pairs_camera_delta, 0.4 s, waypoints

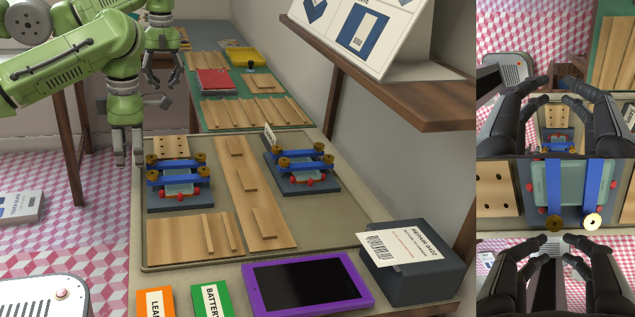R -225 -2 836, -5 85 52, 20 52 -83, 24, tips 18 -20 147, 18 20 147, -18 19 147, -18 -19 146. L -200 -207 1076, -5 85 52, 98 -5 17, 21, tips 19 19 147, 18 -18 146, -18 -18 146, -18 18 146. Base. Camera 512, 5 -85 -52

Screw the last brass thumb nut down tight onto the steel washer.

R: position x=+71 y=-4 z=+15 grip=+1 thumb thumb_x=+1 thumb_y=+1 thumb_z=+0 index index_x=+0 index_y=+0 index_z=+0 middle middle_x=+0 middle_y=+0 middle_z=+0 ring ring_x=+0 ring_y=-1 ring_z=+0 | L: position x=+0 y=+0 z=+0 thumb thumb_x=+0 thumb_y=+0 thumb_z=+0 index index_x=+0 index_y=+0 index_z=+0 middle middle_x=+0 middle_y=+0 middle_z=+0 ring ring_x=+0 ring_y=+0 ring_z=+0 | base forward=+0 left=+0 turn_left=+0.0
